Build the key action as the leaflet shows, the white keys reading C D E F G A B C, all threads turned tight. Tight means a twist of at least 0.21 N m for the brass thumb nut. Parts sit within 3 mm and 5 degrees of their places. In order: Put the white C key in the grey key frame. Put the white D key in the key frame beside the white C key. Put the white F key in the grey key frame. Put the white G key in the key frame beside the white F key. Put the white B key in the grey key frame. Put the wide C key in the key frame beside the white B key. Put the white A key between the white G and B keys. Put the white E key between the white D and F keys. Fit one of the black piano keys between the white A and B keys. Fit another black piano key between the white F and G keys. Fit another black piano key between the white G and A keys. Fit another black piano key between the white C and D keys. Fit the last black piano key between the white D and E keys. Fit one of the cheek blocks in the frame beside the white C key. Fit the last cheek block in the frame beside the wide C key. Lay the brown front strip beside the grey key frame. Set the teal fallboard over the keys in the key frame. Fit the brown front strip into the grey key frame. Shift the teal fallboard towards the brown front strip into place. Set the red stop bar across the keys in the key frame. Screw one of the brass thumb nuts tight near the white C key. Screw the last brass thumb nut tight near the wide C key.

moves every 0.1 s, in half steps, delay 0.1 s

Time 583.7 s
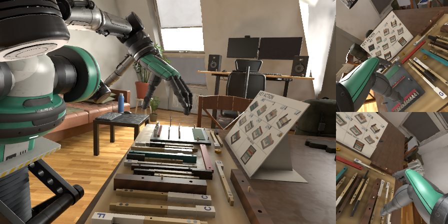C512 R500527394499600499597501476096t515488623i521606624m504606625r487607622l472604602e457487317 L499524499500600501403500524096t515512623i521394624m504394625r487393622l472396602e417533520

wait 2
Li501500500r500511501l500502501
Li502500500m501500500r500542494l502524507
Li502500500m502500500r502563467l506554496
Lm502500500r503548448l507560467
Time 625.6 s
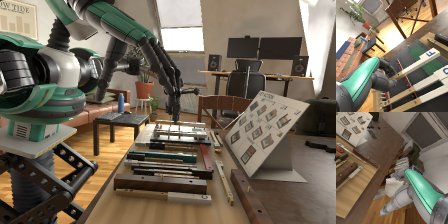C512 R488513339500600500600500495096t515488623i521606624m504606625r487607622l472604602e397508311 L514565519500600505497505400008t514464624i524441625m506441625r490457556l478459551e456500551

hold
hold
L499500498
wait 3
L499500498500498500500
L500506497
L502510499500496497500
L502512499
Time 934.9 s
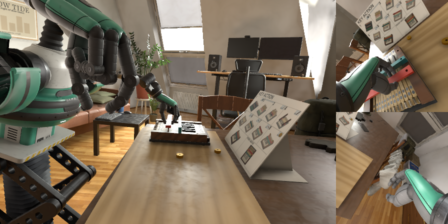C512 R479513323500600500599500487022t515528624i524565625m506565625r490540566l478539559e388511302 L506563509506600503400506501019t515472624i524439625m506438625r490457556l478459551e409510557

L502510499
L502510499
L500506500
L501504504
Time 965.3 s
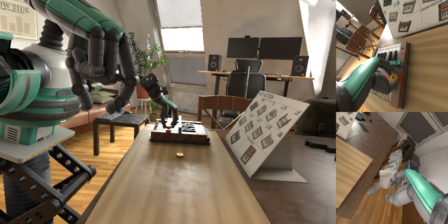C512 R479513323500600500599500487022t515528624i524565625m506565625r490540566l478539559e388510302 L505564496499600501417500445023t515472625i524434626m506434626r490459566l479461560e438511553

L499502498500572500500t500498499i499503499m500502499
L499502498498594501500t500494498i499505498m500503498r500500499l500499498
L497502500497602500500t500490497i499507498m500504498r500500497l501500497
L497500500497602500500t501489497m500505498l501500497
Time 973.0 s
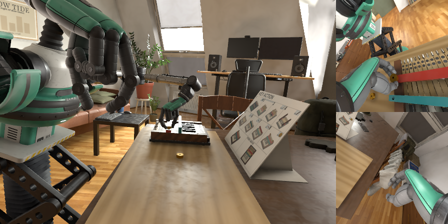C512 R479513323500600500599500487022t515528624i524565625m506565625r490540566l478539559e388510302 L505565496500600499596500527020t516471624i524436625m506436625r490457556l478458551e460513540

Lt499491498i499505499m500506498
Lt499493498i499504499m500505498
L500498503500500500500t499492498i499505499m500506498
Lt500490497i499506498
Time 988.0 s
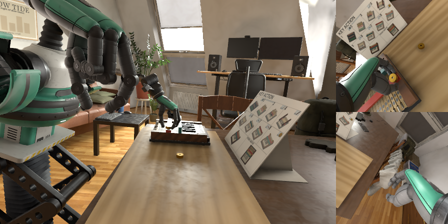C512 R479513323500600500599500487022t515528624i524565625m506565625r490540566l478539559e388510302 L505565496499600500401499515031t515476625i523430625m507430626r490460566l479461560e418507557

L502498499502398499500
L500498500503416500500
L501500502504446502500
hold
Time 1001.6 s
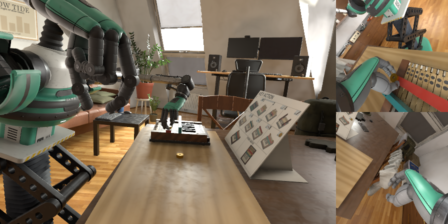C512 R479513323500600500599500487022t515528624i524565625m506565625r490540566l478539559e388510302 L506565496501600500564500577024t520473624i524432626m505435625r490457556l478459551e450514547

Lt497503500i500499499m501496500r500501504l501502505
Lr501503504
Lt498500500r500502504l500500502
Ll500500502
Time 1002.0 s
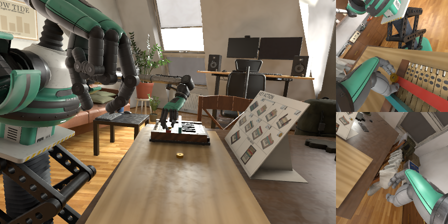C512 R479513323500600500599500487022t515528624i524565625m506565625r490540566l478539559e388510302 L506565496501600500564500577034t516478624i524429625m506428625r490459561l479461556e450514547

Lr500500502
Lr500500502l501500502
L500488500r500499502
L499472498l500500501
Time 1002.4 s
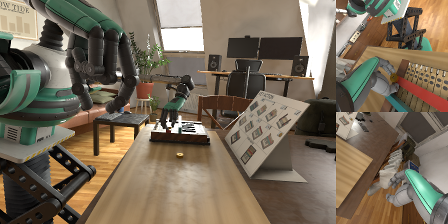C512 R479513323500600500599500487022t515528624i524565625m506565625r490540566l478539559e388510302 L506565496501600500564500577034t515477624i524429625m506429625r490461565l479461559e450514547

L504464483500498500500
L510468462500496500500
L517478429498492501500
L525490401498488501500
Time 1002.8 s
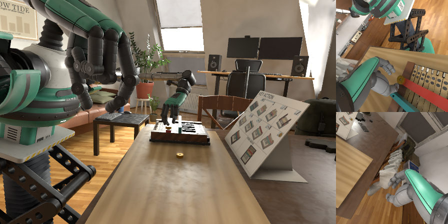C512 R479513323500600500599500487022t515528624i524565625m506565625r490540566l478539559e388510302 L507559491500600499563500578034t515477624i524429625m506429625r490460566l478461559e452513546

L531498380497484503500e558508454
L533500370497482503500e565506443
L532510376498484501500e561506442
L527528391498486501500
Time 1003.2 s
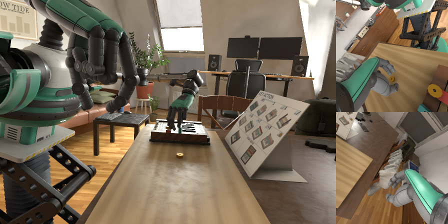C512 R479513323500600500599500487022t515528624i524565625m506565625r490540566l478539559e388510302 L513558468498600498554503584034t515477624i524429625m506429625r490460566l478461559e463515538

L519550422497490500500
L512566453497492500500
L504568480
L500552494
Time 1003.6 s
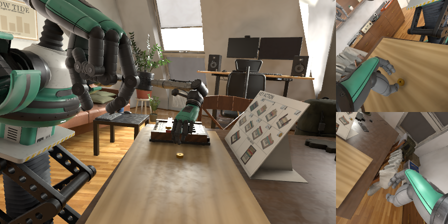C512 R479513323500600500599500487022t515528624i524565625m506565625r490540566l478539559e388510302 L517569453497600497548504588034t515477624i524429625m506429625r490460566l478461559e471519529

L500530500
L500514500
hold
hold
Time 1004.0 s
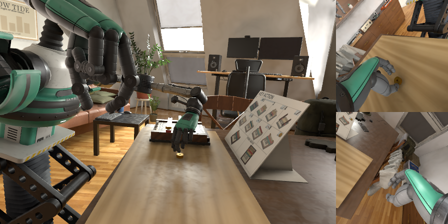C512 R479513323500600500599500487022t515528624i524565625m506565625r490540566l478539559e388510302 L517575453498600497548504588034t515477624i524429625m506429625r490460566l478461559e471522528

Re509510498 Le503510503
L501508502
L503520500
L504522499
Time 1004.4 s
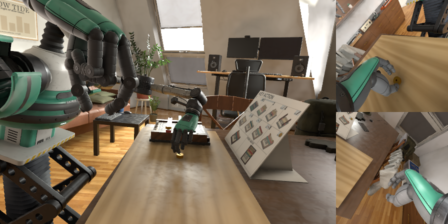C512 R479513323500600500599500486022t515528624i524565625m506565625r490540566l478539559e389512302 L517576453498600497548504588034t515477624i524429625m506429625r490460566l478461559e471524528

L502526499
L500526500
L500522500
hold
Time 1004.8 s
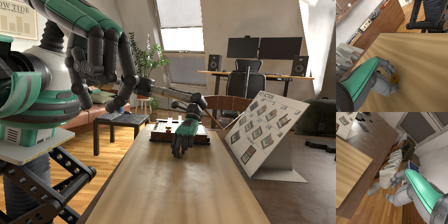C512 R479513323500600500599500487022t515528624i524565625m506565625r490540566l478539559e389512302 L518581453498600497548504588034t515477624i524429625m506429625r490460566l478461559e472525527

L500504500
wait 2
Lt500495500i500504500m500505500
hold
Li500504500m500505500
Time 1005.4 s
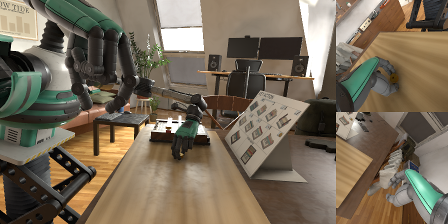C512 R479513323500600500599500487022t515528624i524565625m506565625r490540566l478539559e389512302 L518582453498600497548503588032t515477624i524430625m506430625r490460566l478461559e472526527

Lt500494500i500504500m500505500
Li500504500m500505500
Lt500493500i500504501m500505500
Lt500497499i500504500m500501500
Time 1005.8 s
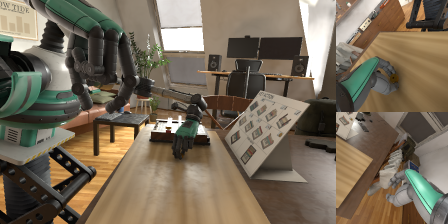C512 R479513323500600500599500487022t515528624i524565625m506565625r490540566l478539559e389512302 L518582453498600497548503588024t515475625i524436625m506436626r490460566l478461559e472526527

Lt500494498i500501499m500502499
Lt500490497i499502498m500504498r500500498l501499499
Lt501487497i499503499r500500497l501500497
L499492498m500504498r500500497l501500497
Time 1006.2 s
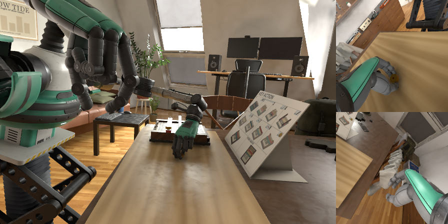C512 R479513323500600500599500487022t515528624i524565625m506565625r490540566l478539559e389512302 L518582453498600497548503588022t515474625i524437625m506438625r490460566l479461559e472526527

L499474498r500500497l501500497
L500440500t500490498i499505499m500505498r500500497
L498406501r500500497l500500498e502464509
L496388511500490500500e494456521
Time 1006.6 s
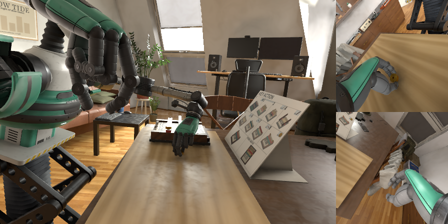C512 R479513323500600500599500487022t515528624i524565625m506565625r490540566l478539559e389512302 L518577453498600497548504588021t516472624i524436626m506437625r490460562l479461555e472525527

L497388527500474500500r500499497l500500498e476460537
L493416546500456500500e452468558
L489454563500440500500e429476573
L485488574500430503500r500499498l500499499e411484578
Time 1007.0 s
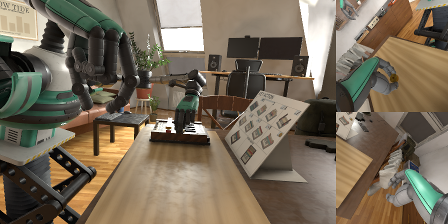C512 R479513323500600500599500487022t515528624i524565625m506565625r490540566l478539559e389512302 L517556458499600497533503594021t515473625i523436626m506437625r490459558l479461553e467516535

L489498579498426501500
L489500579498424501500
L488502580500424500500r499499499l500499499
L488498580500426500500
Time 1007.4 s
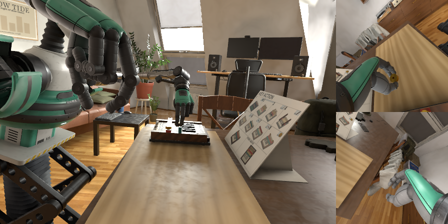C512 R479513323500600500599500487022t515528624i524565625m506565625r490540566l478539559e389512302 L515554473500600496484504599021t515473625i523436626m506437625r490458557l478460552e448513549

L489498581500426500500
L490500583501424502500
L490500586501424502500
L491500587500426500500e416486510
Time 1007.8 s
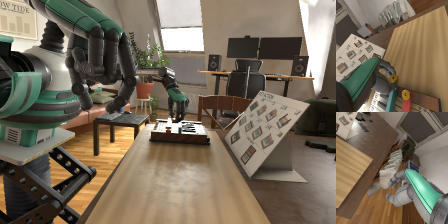C512 R479513323500600500599500487022t515528624i524565625m506565625r490540566l478539559e389512302 L512554490502600497436504577021t515473625i523436626m506437625r490458556l478459551e428509556

L493500589500426500500e425490505
L491500590500424500500
L492500592501424502500
L492500594501424502500
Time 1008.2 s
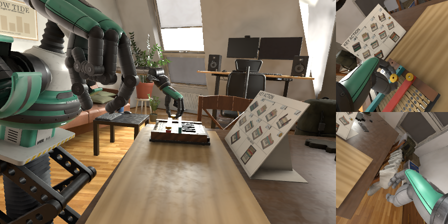C512 R479513323500600500599500487022t515528624i524565625m506565625r490540566l478539559e389512302 L510554508504600498406504535021t515473625i523436626m506437625r490458556l478459551e412507557

L494500596501424502500
L495500597501424502500
L495500597501424502500e489502499
L495500597501426502500
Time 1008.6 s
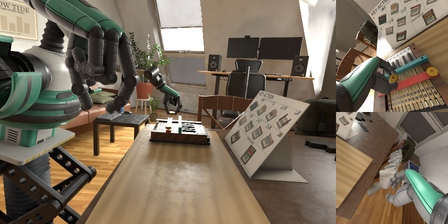C512 R479513323500600500599500487022t515528624i524565625m506565625r490540566l478539559e389512302 L509554527504600500401504483021t515473625i523436626m506437625r490458556l478459551e404504556

L498500595501428502500
L497504585501436502500
L497508569501448502500
L497518545501464502500
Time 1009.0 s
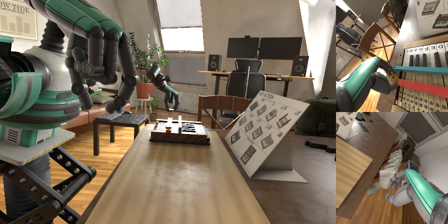C512 R479513323500600500599500487022t515528624i524565625m506565625r490540566l478539559e389512302 L507555546503600502421503439021t515473625i523436626m506437625r490458556l478459551e405504556

L498526523501480502500
L500526506
L500514500
L500504500
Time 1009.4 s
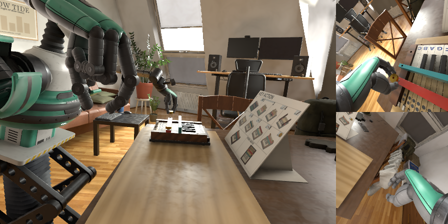C512 R479513323500600500599500487022t515528624i524565625m506565625r490540566l478539559e389512302 L507559552502600503433503426021t515473625i523436626m506437625r490458556l478459551e407504557

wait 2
L500500500
L498504501497500500500
L500506503
L498508504497500500500
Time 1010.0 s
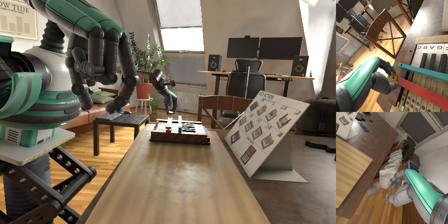C512 R479513323500600500599500487022t515528624i524565625m506565625r490540566l478539559e389512302 L507560552502600502433503426021t515473625i523436626m506437625r490458556l478459551e407504557

L498508501
L497506500
L499504498
L501502502
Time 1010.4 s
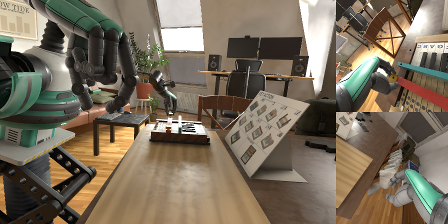C512 R479513323500600500599500487022t515528624i524565625m506565625r490540566l478539559e389512302 L507562552502600501433502426021t515473625i523436626m506437625r490458556l478459551e407504557

L501502502
L498502501
L496502498
L499502498
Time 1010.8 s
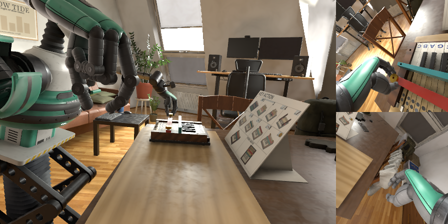C512 R479513323500600500599500487022t515528624i524565625m506565625r490540566l478539559e389512302 L507562553502600501433502426021t515473625i523436626m506437625r490458556l478459551e407504557

L502502499
L500504500
L498506501
L498506501
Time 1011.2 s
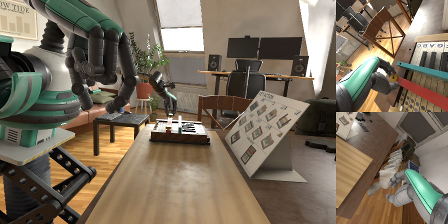C512 R479513323500600500599500487022t515528624i524565625m506565625r490540566l478539559e389512302 L507563552502600501433502426021t515472625i523436626m506437625r490458556l478459551e407504557

L500504500
L500502500
L500500500
hold
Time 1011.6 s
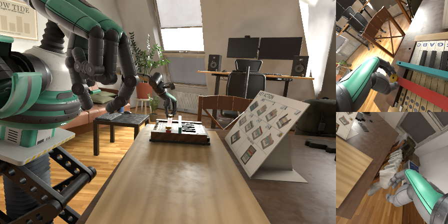C512 R479513323500600500599500487022t515528624i524565625m506565625r490540566l478539559e389512302 L507564553502600501433502426021t515473625i523436626m506437625r490458556l478459551e407504557

hold
L500500500498518501500
L500500500498540501500t501489498i500506498m499506498r500499500l500499500
L499500498498568501500t501488497e462494493
L499500496498586501500
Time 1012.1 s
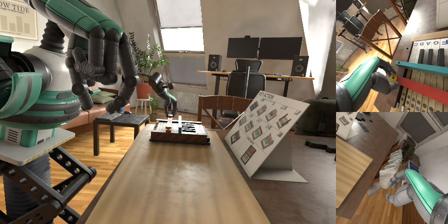C512 R479513323500600500599500487022t515528624i524565625m506565625r490540566l478539559e389512302 L507564553501600500424501435020t516473625i524437626m506438625r490458556l478459551e405503556

L500500497498592501500t500489497i499507498
L500498497498592501500e489506499
L500498497499590498500
L499498498499590498500
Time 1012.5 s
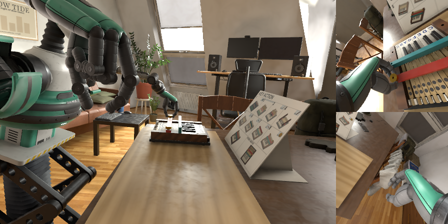C512 R479513323500600500599500487022t515528624i524565625m506565625r490540566l478539559e389512302 L507564553499600500401499489020t516472625i524436625m505437625r490457556l478458551e400503555

L500498500499592498500
L500498500499596498500
L500496500499590498500
L499496498499576498500
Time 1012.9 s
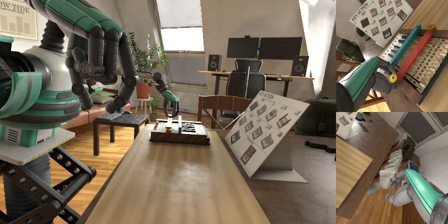C512 R479513323500600500599500487022t515528624i524565625m506565625r490540566l478539559e389512302 L507564552499600499414500550020t515472625i524437625m505438625r490457556l478458551e406508557

L499496498499550498500
hold
hold
L497496500501504502500
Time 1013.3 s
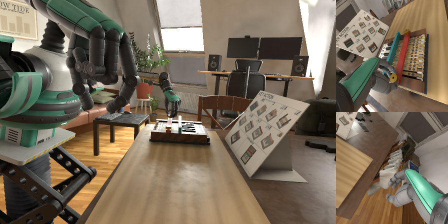C512 R479513323500600500599500487022t515528624i524565625m506565625r490540566l478539559e389512302 L507564552500600499438501579020t515472625i524437625m505438625r490457556l478458551e414509557

L497496500503520500500
L498496501503540500500
L498496501503566500500
L497496503501584502500
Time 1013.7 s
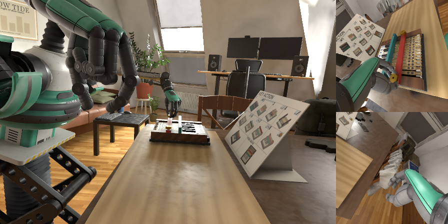C512 R479513323500600500599500487022t515528624i524565625m506565625r490540566l478539559e389512302 L507564552500600500449500586020t515472625i524437625m505438625r490457556l478458551e417510557

L496496501500596500500
L497496503500598500500
L497496503501598502500
L497496503501594502500
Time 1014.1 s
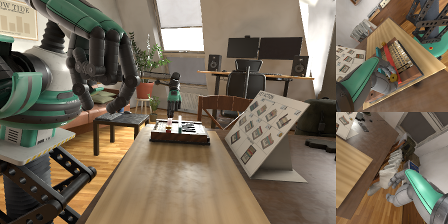C512 R479513323500600500599500487022t515528624i524565625m506565625r490540566l478539559e389512302 L507564552500600500509500600020t515471624i524436626m505437626r490457556l478458551e434511555

L497496503501578502500t500491498i498509497m501507497e557498477
L497496503501560502500
L497496503503550500500e529484488
L497498503503548500500e525470489
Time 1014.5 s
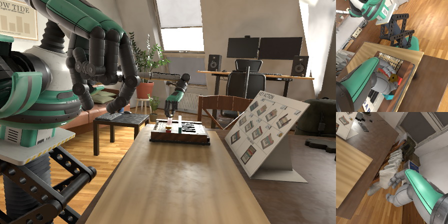C512 R479513323500600500599500487022t515528624i524565625m506565625r490540566l478539559e389512302 L507564552500600500560500580020t514471624i524436625m506437626r490457556l478458551e446512550

L497496505503550500500t503490497e522462489
L497496505501552502500e521462487
L497496505501538502500
L497496505501518502500
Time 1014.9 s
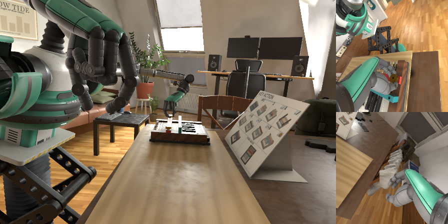C512 R479513323500600500599500487022t515528624i524565625m506565625r490540566l478539559e389512302 L507564552500600500584500554020t514472624i524437625m506437626r490457556l478458551e450506548

L497496505
hold
hold
L498498501500500500500
